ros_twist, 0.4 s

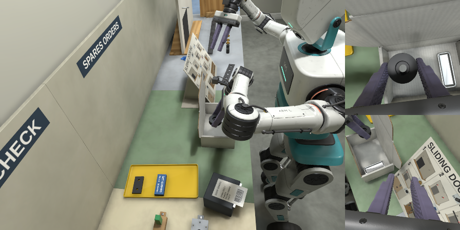R 418 -264 322, 35 51 -78, 83 -56 0, 34. L 411 61 138, 40 1 -92, 0 -100 -1, 56. Base. Camera 372 793 891, 22 -69 -69, -97 -17 -14

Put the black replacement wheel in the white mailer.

right_twist: {linear: {x: 0.000, y: 0.000, z: 0.000}, angular: {x: 0.00, y: 0.00, z: 0.00}}
right_gripper: {position: 0.034}
left_twist: {linear: {x: 0.009, y: -0.008, z: -0.022}, angular: {x: 0.00, y: 0.00, z: 0.00}}
left_gripper: {position: 0.050}
cmd_vel: {linear: {x: 0.000, y: 0.000}, angular: {z: 0.000}}
